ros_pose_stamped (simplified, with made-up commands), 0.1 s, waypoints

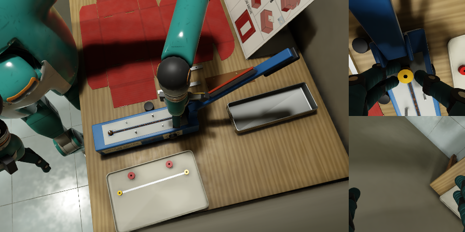R 392 -91 285, 20 -43 -88, -27 84 -48, 126, tips 0 -75 146, 12 74 147, -12 74 147. L 406 315 97, 2 0 -100, 77 -64 1, 19, tips 0 19 145, 12 -17 146, -12 -18 147. Base. Camera 643 172 829, -30 17 -94, 58 81 -5
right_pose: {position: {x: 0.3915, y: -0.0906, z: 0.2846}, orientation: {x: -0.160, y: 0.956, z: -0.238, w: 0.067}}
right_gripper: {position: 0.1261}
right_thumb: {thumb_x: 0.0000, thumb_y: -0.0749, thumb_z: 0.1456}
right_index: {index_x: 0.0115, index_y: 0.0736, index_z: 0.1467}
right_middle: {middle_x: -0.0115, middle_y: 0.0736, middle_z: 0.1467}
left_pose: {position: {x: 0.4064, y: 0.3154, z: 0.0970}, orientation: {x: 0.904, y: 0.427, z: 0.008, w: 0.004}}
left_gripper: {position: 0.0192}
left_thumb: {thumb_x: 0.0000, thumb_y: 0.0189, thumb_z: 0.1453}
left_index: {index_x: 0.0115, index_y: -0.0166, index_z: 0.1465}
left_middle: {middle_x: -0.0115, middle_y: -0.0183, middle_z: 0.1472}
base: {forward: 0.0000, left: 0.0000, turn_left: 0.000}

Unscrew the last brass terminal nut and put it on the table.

right_pose: {position: {x: 0.3919, y: -0.0916, z: 0.2839}, orientation: {x: -0.160, y: 0.956, z: -0.238, w: 0.067}}
left_pose: {position: {x: 0.4068, y: 0.3159, z: 0.0971}, orientation: {x: 0.922, y: 0.387, z: 0.006, w: 0.000}}
left_gripper: {position: 0.0097}
left_thumb: {thumb_x: 0.0000, thumb_y: 0.0146, thumb_z: 0.1453}
left_index: {index_x: 0.0115, index_y: -0.0120, index_z: 0.1464}
left_middle: {middle_x: -0.0115, middle_y: -0.0132, middle_z: 0.1463}
base: {forward: -0.0001, left: -0.0001, turn_left: 0.000}
